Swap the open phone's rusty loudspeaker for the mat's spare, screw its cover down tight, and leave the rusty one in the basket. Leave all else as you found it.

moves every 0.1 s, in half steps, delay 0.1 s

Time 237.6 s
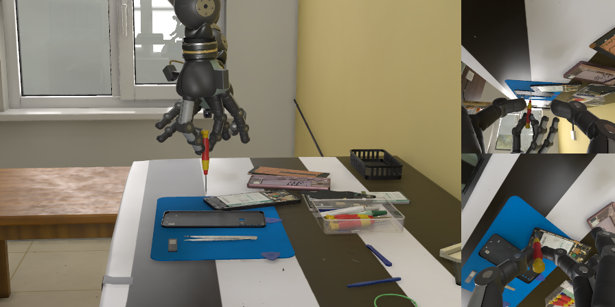C513 R489566535504600505569493572005t500487644i523578645m500510646r477578645e513467469 L491572579504571429600500505029t500525629i523398629m500478631r477397629e438466654

R499502497t500520490m500472485
R497506497
R497510497
R499508497
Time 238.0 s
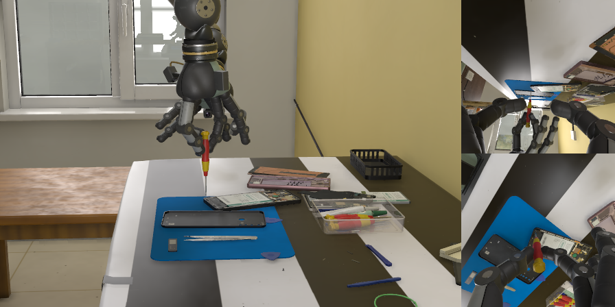C513 R489566535504600505569493572006t500487644i523578645m500510646r477578645e513468469 L491571578504571429600500505029t500525629i523398629m500478631r477397629e438466654

R498504499
hold
hold
hold
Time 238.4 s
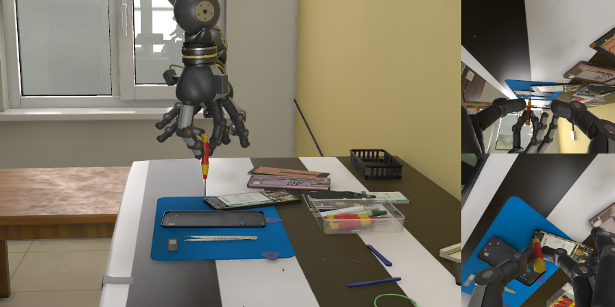C513 R488568535504600505569493572006t500487644i523578645m500510646r477578645e513469469 L491571578504571429600500505029t500525629i523398629m500478631r477397629e438466654

R499494497
R499488497
R499490497
hold
hold
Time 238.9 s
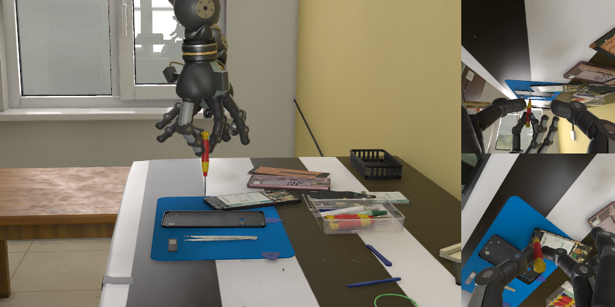C513 R489566535504600505569493572006t500487644i523578645m500511646r477578645e513468469 L491572578503571429600500505029t500525629i523398629m500478631r477397629e438466654

R500500500
R502504501
R500506500
R498506499
R499504497
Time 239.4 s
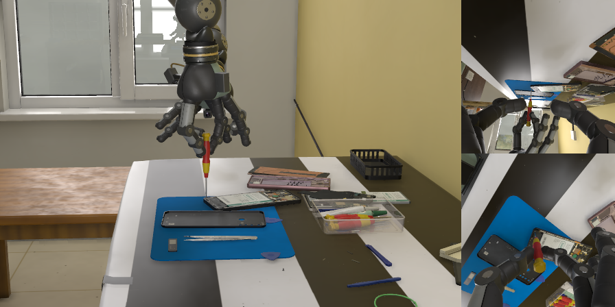C513 R489567535504600505569493572006t500487644i523578645m500511646r477578645e513468469 L491572578504571429600500505029t500525629i523398629m500478631r477397629e438466654

hold
hold
hold
R499502497500452500500
R499502497500404500500e503476499
